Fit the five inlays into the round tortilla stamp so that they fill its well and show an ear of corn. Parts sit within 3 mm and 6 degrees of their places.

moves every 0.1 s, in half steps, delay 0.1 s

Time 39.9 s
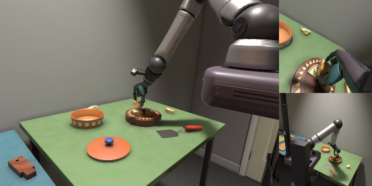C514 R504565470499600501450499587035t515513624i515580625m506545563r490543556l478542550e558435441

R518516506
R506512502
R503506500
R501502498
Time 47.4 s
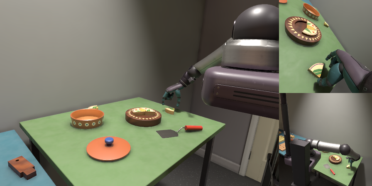C514 R551575503498600500401498513048t515504624i515590625m506543574r490540566l478539559e620473443

hold
R500500497
R500504497
R501514496
R501522496t500501500i500499500
R501528496501500498500t500506500i500494500m500500499r500500499
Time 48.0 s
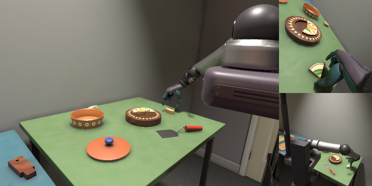C514 R551576502498600500401498513048t515504624i515590625m506543574r490540566l478539559e620473443

R500530497t500505500i500495500m500501500r500500501
R500524497r500501500
R500516497t500509500i501492500m500500498r500500498l501501499
Rt500503500i500497500m500499500r500500499l501500500
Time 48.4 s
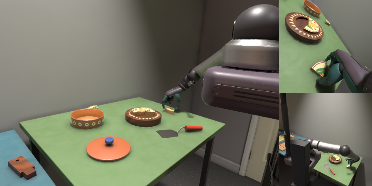C514 R551581502498600500401498513041t515508624i515585625m506544574r490540566l478539559e619476444

Rt500499500i500501500m500500501r500499500
Rr500500501l500500501
Rt500504500i500494500m500501500
Rt501511499i501487499m500500497r500501498l500500498
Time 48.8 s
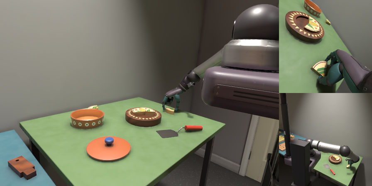C514 R551582502499600501401498513038t515510624i515583625m506544574r490540566l479539559e619477444

Rt500505500i500495500m500499500r500500501l500499500
Ri500498500r500500501l500500501
Rt500508499i501493499m500500499r500500499l500501500
Rt500514498i501487498m500500497r500500497l501500497
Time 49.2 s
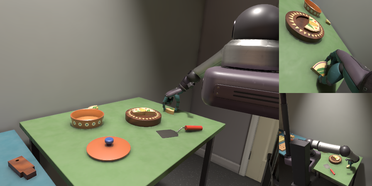C514 R551582502498600501401498513034t515512624i515579626m506543574r490540566l479539560e619477444

Rt501515498i502485498l501500497
Rt501515498i501484498m500500497r500500497l501500497
Rm500500497r500500497l501500497
Rm500500497
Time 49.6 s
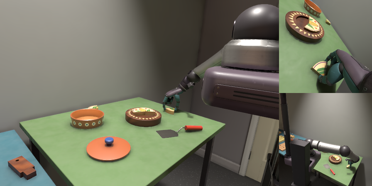C514 R551582502498600501401498513032t515514624i515578625m506543570r490540562l479539556e619477444

Rm500500497r500500497l500500498
hold
Rt501515498m500500497r500501497l500501498
R501492498
R500484497m500500497l500501498
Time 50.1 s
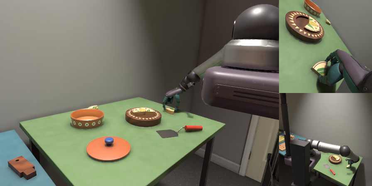C514 R551582502498600501401498513032t515514624i515578625m506543566r491541558l479540553e619477444

R496460495500498500500m500501498r499501498
R490438487500496500500
R472420471500492500500
R452416454500486500500m500501499r500502499l500501499
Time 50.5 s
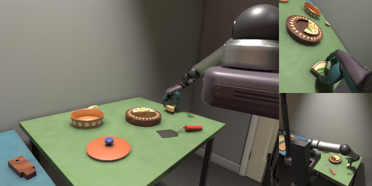C514 R550576501499600501401498512032t515514624i515578625m506544563r490541556l479540551e619473443

R428432430500478500500
R408454413500472500500
R397476401500468500500
R390488397500466500500
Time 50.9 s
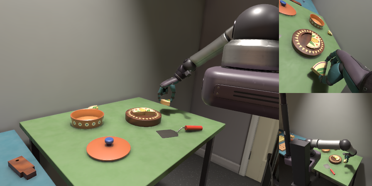C514 R539566490499600501400499500033t515514624i515578625m506545562r490543556l478541551e617462443

R389494395500466500500
R388498393498466499500
R391498395498468499500
R398500400500470500500
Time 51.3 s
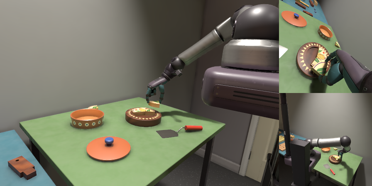C514 R520565474499600500402499481033t515514624i515578625m506545562r490543556l478541551e608459446

R414502415499474502500
R434504432499478502500
R458510456
R477514475500492500500
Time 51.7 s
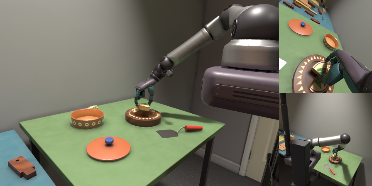C514 R507565461499600499406499467033t515514624i515578625m506545562r490543556l478541551e597458450

R491514488
R498510496
hold
hold
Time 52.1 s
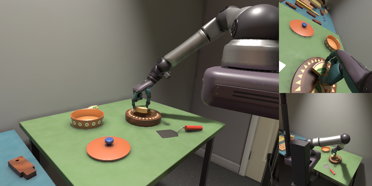C514 R505568459499600499406499465033t515514624i515578625m506545562r490543556l478541551e594459451

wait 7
R500500497
R501502496
R499506494499498502500
R499508494497498500500e505520504
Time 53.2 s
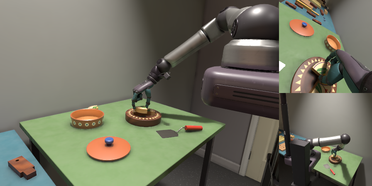C514 R504568459499600499406499465033t515514624i515578625m506545562r490543556l478541551e594460451

R501512496
R501512498
R500512500
R500512500
